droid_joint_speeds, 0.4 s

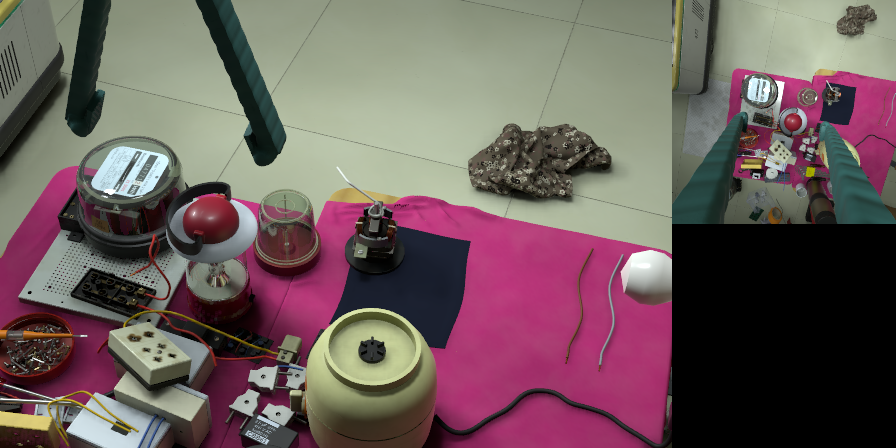R joints -71 34 101 0 45 68, 323 786 267, 0 0 -100, -5 100 0, 188. Torso joints 94. Camera 1179 1229 1096, -67 -20 -72, -28 96 0

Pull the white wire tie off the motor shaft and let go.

[-0.19, 0.11, -0.17, 0.00, 0.05, -0.24, 0.31, 0.000]
